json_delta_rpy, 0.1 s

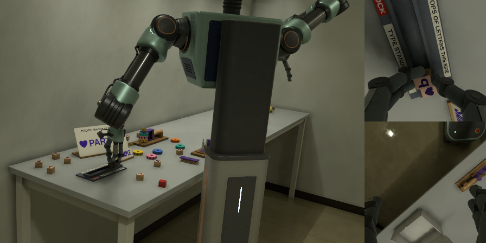R 447 -462 1158, 0 0 -100, 0 100 0, 126, tips 0 -75 146, 12 74 147, -12 74 147. L 295 356 807, 11 9 -99, 92 37 14, 14, tips 0 16 145, 12 -9 144, -12 -21 147. Base. Camera -1263 603 1346, 92 -32 -22, -31 -95 8

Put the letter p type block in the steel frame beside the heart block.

{"left": {"position": {"x": 0.8, "y": -0.3, "z": -2.2}, "rotation": {"roll": -1.1, "pitch": 1.2, "yaw": 0.0}, "grip": 0.00}}
